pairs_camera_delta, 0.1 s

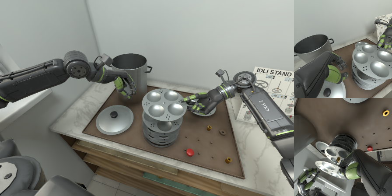R 152 18 512, -99 2 -11, -6 74 67, 0, tips 15 39 124, 24 50 126, 7 51 125, -10 43 56, -22 42 51. L -69 -17 521, 45 77 45, -40 62 -67, 12, tips 15 -34 124, 24 -60 125, 6 -60 125, -10 -40 66, -22 -39 59. Base. Camera 1441, 0 -73 -68

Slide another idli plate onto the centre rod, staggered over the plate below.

R: position x=+1 y=-4 z=-3 rotation rx=+0.0 ry=+0.0 rz=+0.1 thumb thumb_x=+7 thumb_y=+39 thumb_z=-23 index index_x=-6 index_y=-20 index_z=-10 middle middle_x=-2 middle_y=-15 middle_z=-9 ring ring_x=+0 ring_y=-1 ring_z=+0 little little_x=+0 little_y=+0 little_z=+0 | L: position x=+0 y=+0 z=+0 grip=+1 thumb thumb_x=+0 thumb_y=+0 thumb_z=+0 index index_x=+0 index_y=+0 index_z=+0 middle middle_x=+0 middle_y=+0 middle_z=+0 ring ring_x=+0 ring_y=+0 ring_z=-1 little little_x=+0 little_y=+0 little_z=+0 | base forward=+0 left=+0 turn_left=+0.0
